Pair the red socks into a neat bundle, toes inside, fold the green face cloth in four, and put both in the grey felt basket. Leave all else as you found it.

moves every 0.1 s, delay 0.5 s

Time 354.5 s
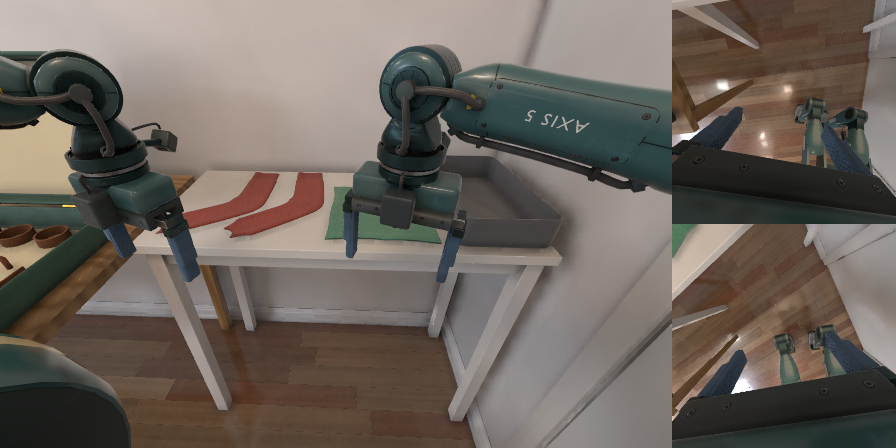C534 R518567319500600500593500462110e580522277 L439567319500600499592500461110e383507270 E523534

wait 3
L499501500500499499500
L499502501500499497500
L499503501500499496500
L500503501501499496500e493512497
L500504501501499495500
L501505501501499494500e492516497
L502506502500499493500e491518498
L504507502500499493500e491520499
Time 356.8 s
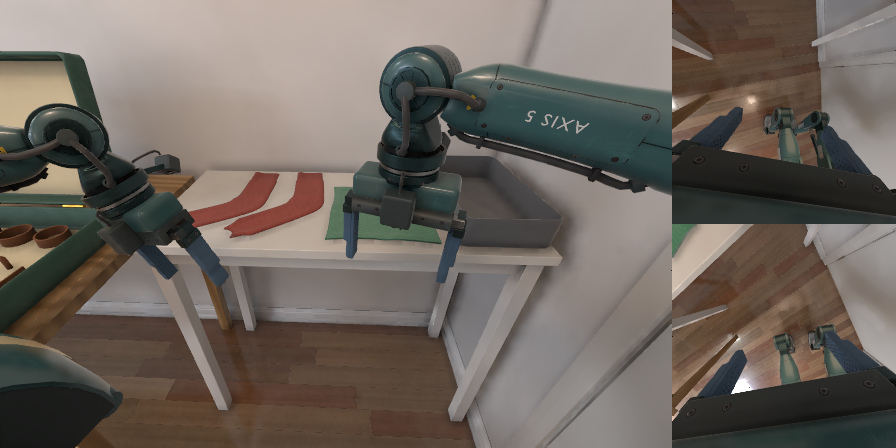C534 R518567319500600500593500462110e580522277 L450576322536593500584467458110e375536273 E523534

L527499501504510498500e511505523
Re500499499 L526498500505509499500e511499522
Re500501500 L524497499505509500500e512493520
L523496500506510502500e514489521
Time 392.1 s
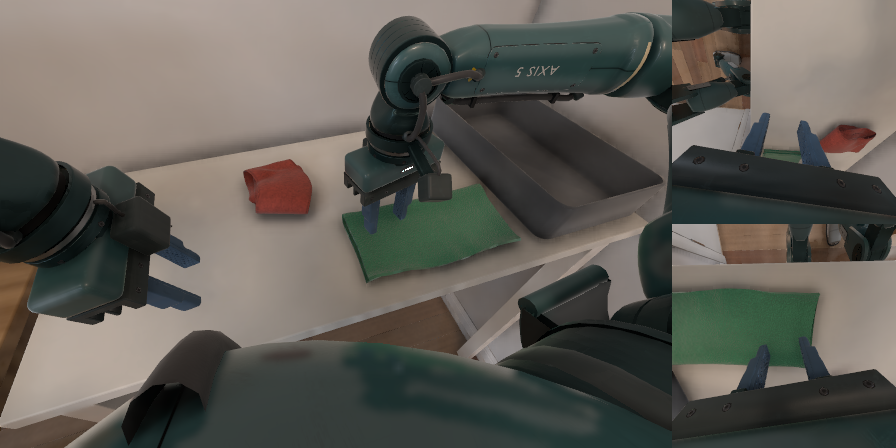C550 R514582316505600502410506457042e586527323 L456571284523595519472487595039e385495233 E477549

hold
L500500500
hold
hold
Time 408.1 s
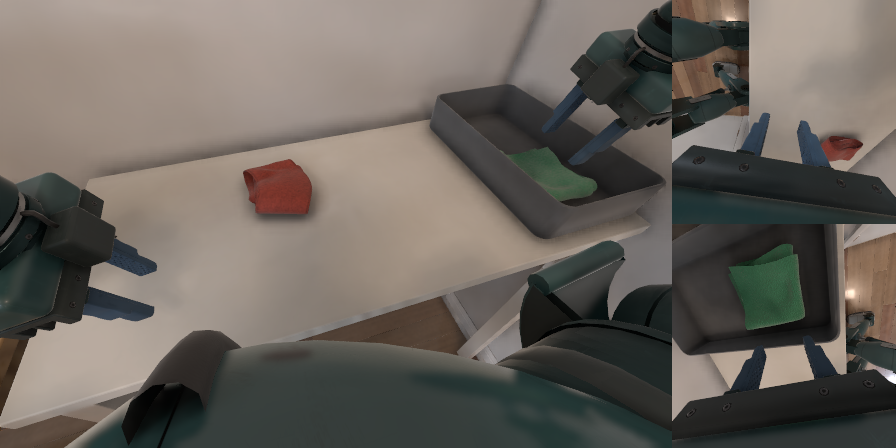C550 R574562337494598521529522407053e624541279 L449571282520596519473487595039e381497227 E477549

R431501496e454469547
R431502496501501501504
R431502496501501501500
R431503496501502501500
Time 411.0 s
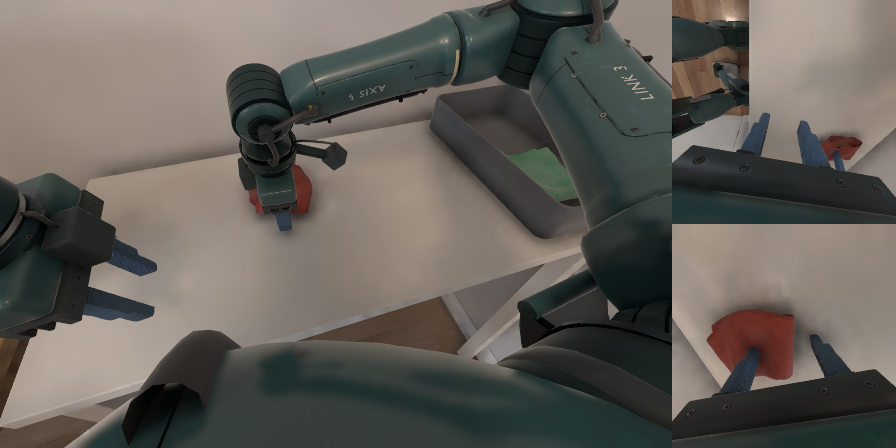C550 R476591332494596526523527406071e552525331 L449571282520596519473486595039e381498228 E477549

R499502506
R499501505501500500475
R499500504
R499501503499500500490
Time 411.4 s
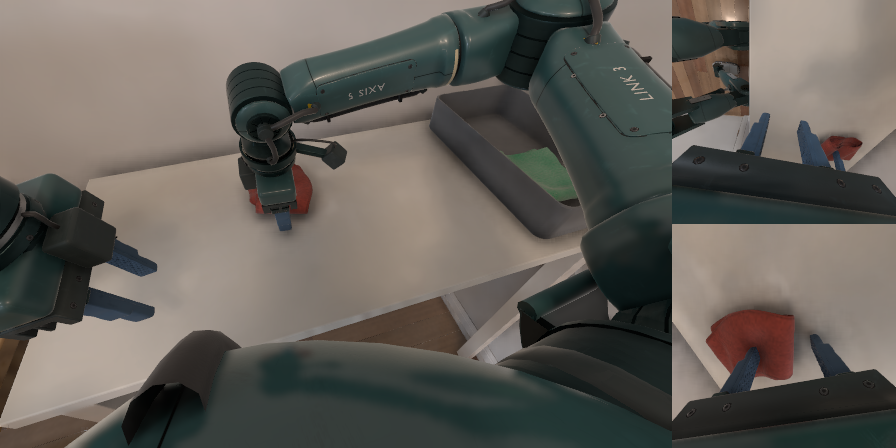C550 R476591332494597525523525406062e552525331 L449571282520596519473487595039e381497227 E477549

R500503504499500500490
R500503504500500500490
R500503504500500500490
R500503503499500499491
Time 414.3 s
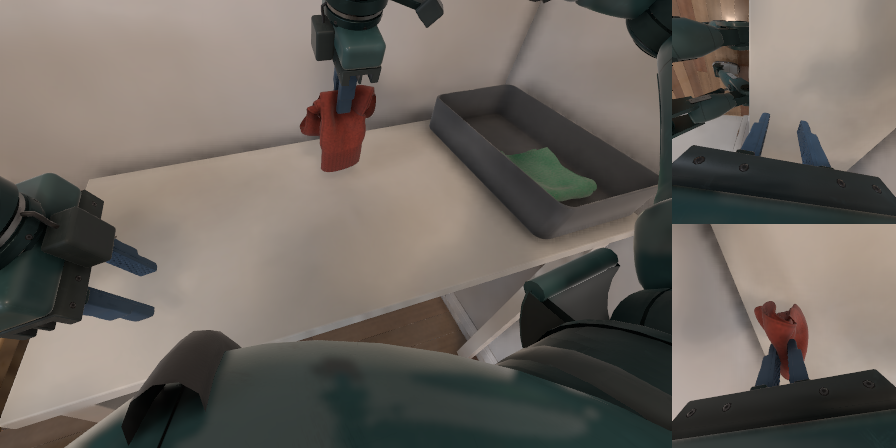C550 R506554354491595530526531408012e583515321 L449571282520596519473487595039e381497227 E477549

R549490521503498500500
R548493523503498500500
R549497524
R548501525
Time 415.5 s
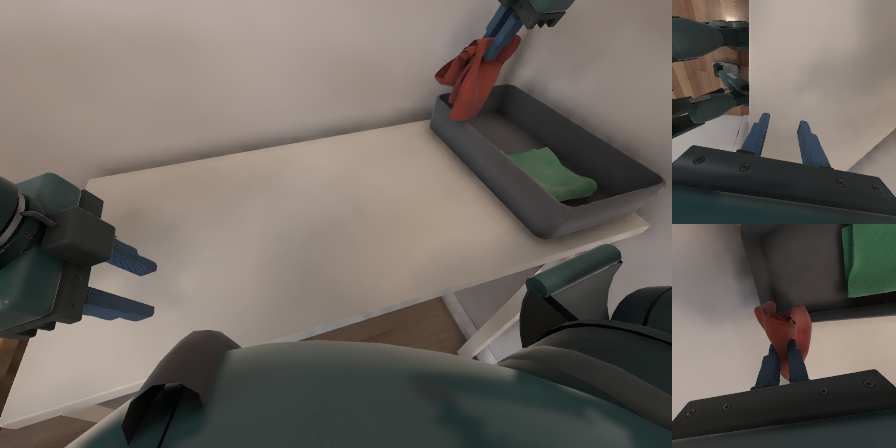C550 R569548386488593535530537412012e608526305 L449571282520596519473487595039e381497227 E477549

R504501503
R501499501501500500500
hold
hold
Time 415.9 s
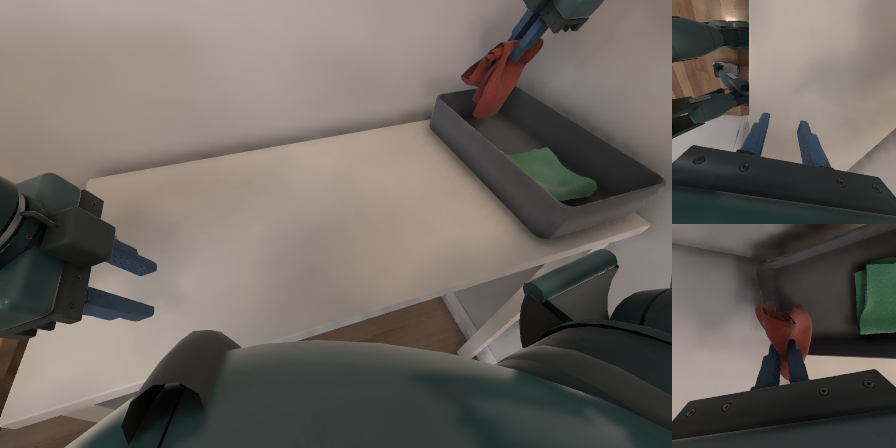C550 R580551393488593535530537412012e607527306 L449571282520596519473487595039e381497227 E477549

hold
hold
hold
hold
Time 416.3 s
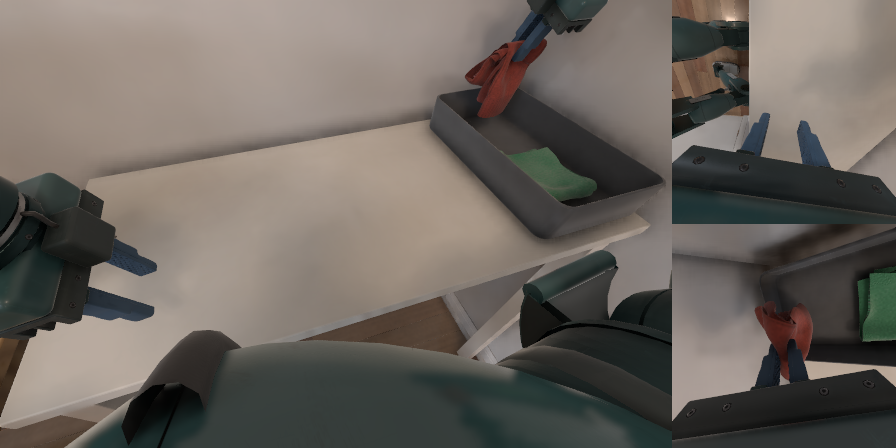C550 R581551394488592536530538412012e607527306 L449571282520596519473487595039e381497227 E477549

hold
hold
hold
hold
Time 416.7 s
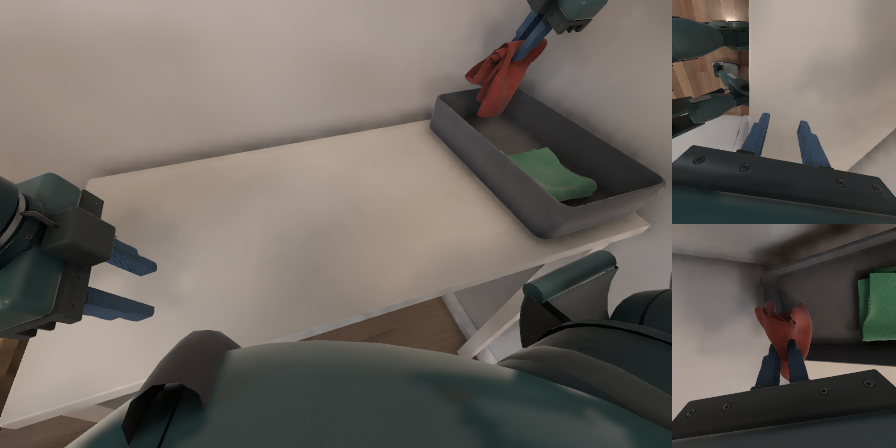C550 R581551394488592536530538412012e607527306 L449571282520596519473487595039e381497227 E477549

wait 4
R499519502e503502498
R500538504501500500500
R501547502501501501500
R502545498
R504538489
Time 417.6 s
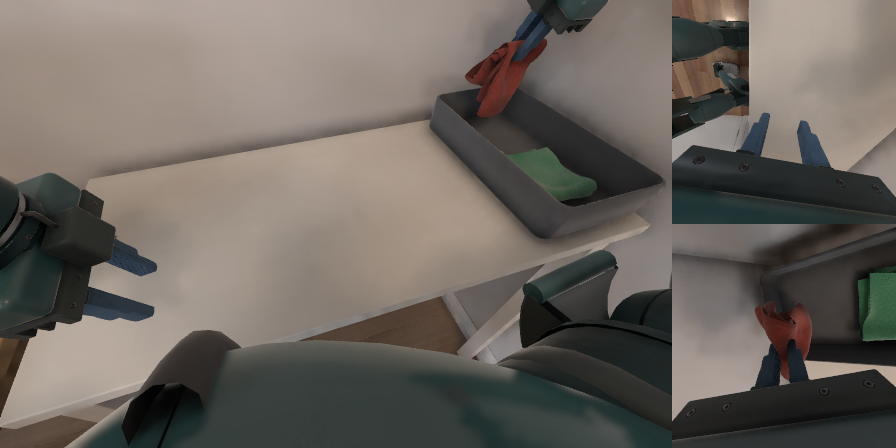C550 R581551394488592536530538412012e607527306 L449571282520596519473487595039e381497227 E477549

R506532482
R507527477
R507524476
R507520477
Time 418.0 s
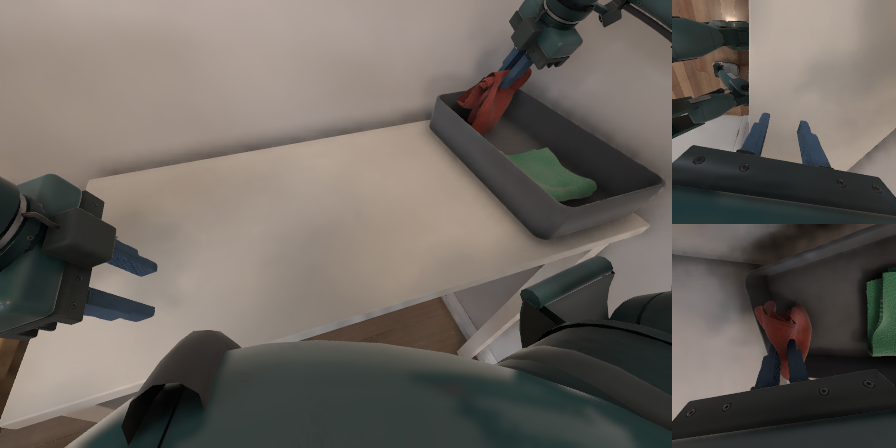C550 R581569395488592537529539412012e610532304 L449571282520596519473487595039e381497227 E477549

R507517479500500500510
R505510486500500500503
R502504493500500500516
R501500498
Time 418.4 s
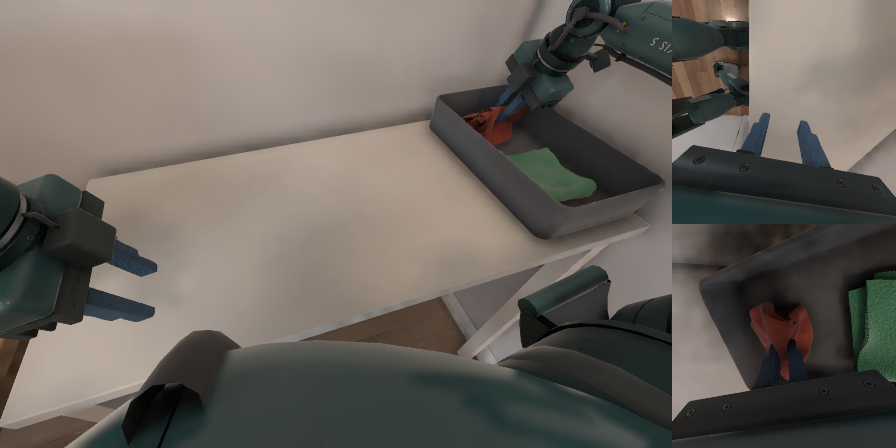C550 R584581386487592537528539412012e617536295 L449571282520596519473487595039e381498227 E477549

R501500498500500500523
hold
R500500498500500500521
R501499498
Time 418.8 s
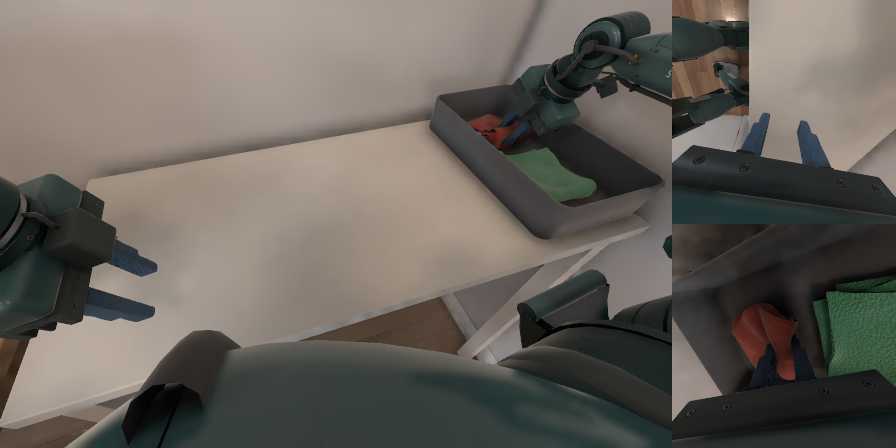C550 R586586379487592537528539413026e620538289 L449571282520596519473487595039e381498227 E477549

R501499498
hold
hold
hold
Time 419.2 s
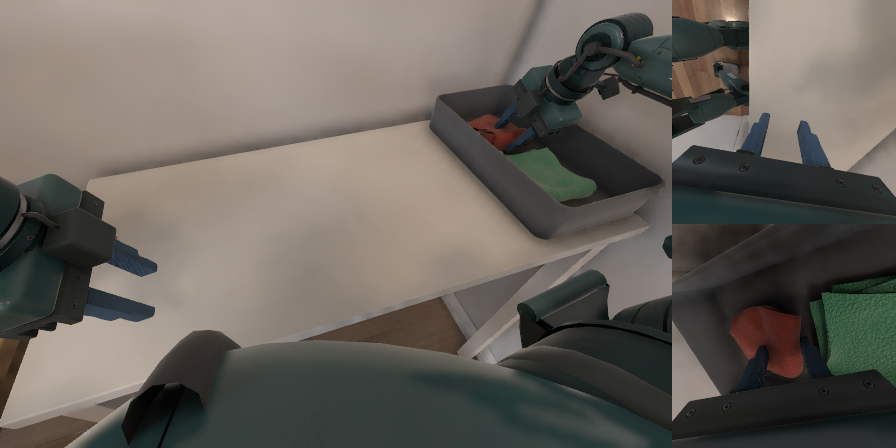C550 R586586379487592537528539413054e620538288 L449571282520596519473487595039e381498227 E477549

hold
R500476500
R498451498
R492441493
R485445488
R476451481
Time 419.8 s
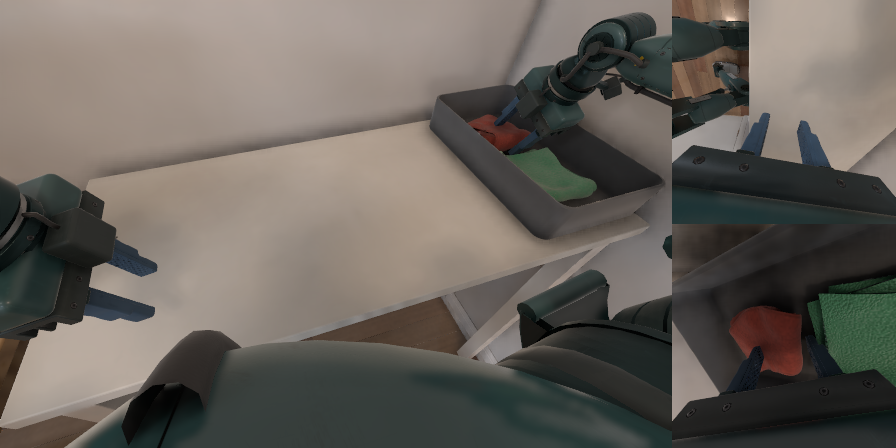C550 R586585378487592537528539413060e621538288 L449571282520596519473487595039e381497227 E477549

R469457476
R471467478
R477476482
R485485488
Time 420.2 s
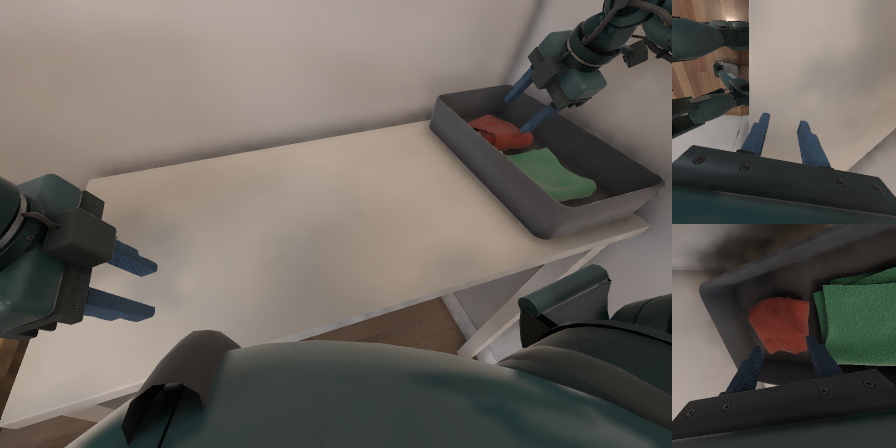C550 R584567377488592538528540413060e620536290 L449571282520596519473487595039e381497227 E477549

R491492493
R496496497
R498499499
hold
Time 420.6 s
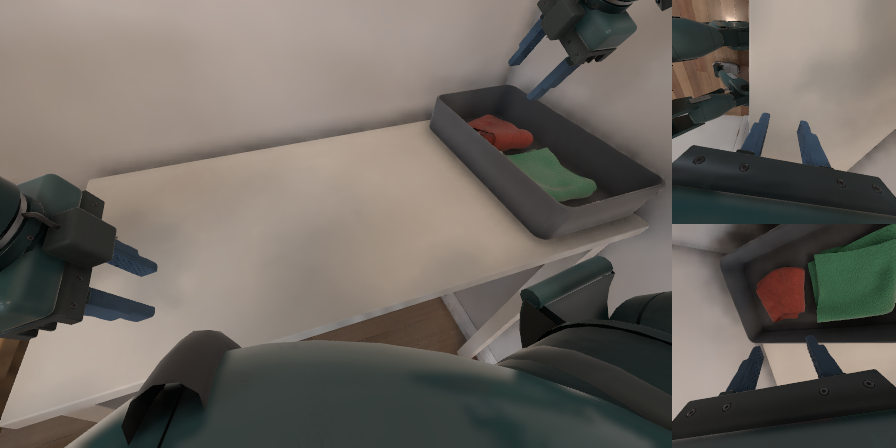C550 R573550368488592538528540413060e618534292 L449571282520596519473487595039e381497227 E477549

hold
hold
hold
hold
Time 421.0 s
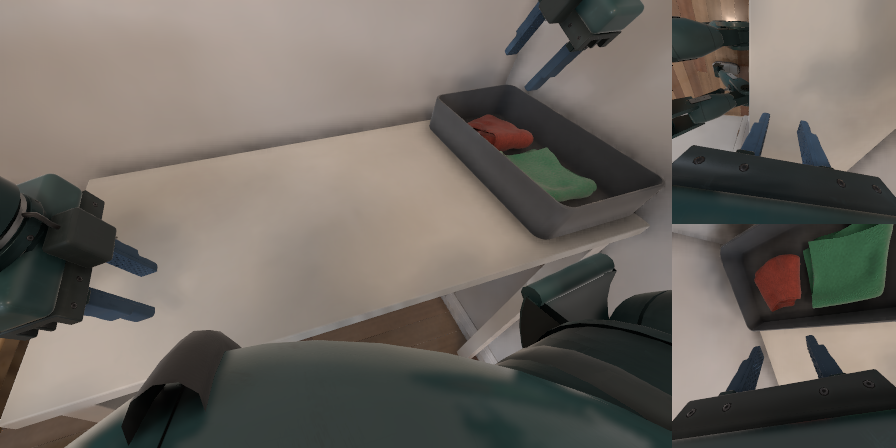C550 R570546365488592538528539413060e618533293 L449571282520596519473487595039e381497227 E477549

hold
hold
hold
hold
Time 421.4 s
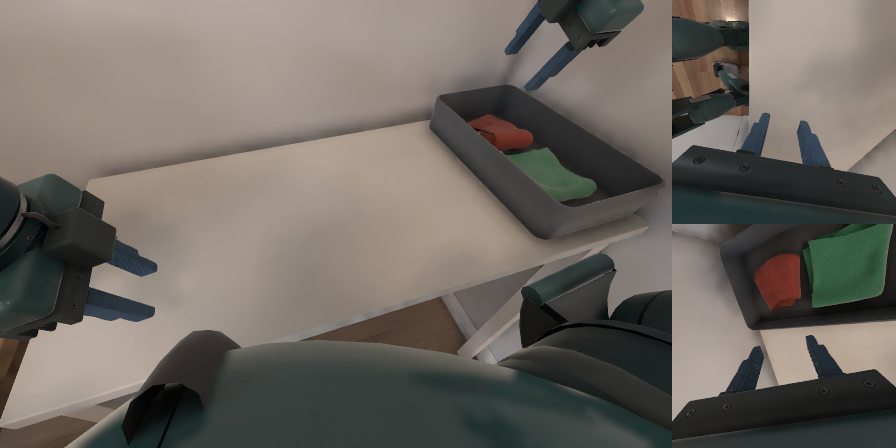C550 R570547365488592537528539413060e618533293 L449571282520596519473487595039e381497227 E477549

hold
hold
hold
hold
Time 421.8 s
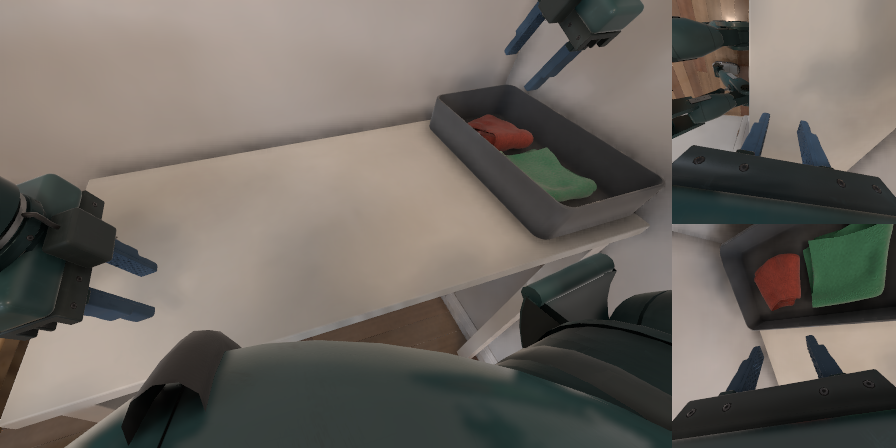C550 R570547365488592537528539413060e618533293 L449571282520596519473487595039e381498227 E477549

done
